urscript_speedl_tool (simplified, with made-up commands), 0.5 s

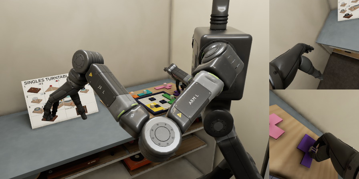R 339 643 1527, 0 100 0, 87 0 49, 9, tips 15 29 124, 15 63 125, 6 43 74, -10 40 66, -21 39 59. L -243 349 639, 0 100 0, 99 0 -17, 96, tips 15 12 123, 21 -106 124, 4 -106 125, -13 -107 122, -28 -104 102. Base. Camera 680, -1 38 93, 100 4 0

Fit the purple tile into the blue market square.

right: speedl(in_tool([0.001, 0.000, -0.039, 0.00, 0.00, 0.00]), a=5)
right: rq_move(255)
right: set_thumb([0.001, 0.015, -0.005])
right: set_index([0.003, -0.016, -0.005])
right: set_middle([0.000, 0.000, -0.009])
right: set_ring([0.000, 0.000, -0.007])
right: set_little([0.002, 0.001, -0.009])
left: speedl(in_tool([0.000, 0.000, 0.000, 0.00, 0.00, 0.00]), a=5)
left: rq_move(0)
left: set_thumb([0.000, 0.000, 0.000])
left: set_index([0.000, 0.000, 0.000])
left: set_middle([0.000, 0.000, 0.000])
left: set_ring([0.000, 0.000, 0.000])
left: set_little([0.000, 0.000, 0.000])
set_base([0.000, 0.000, 0.000])
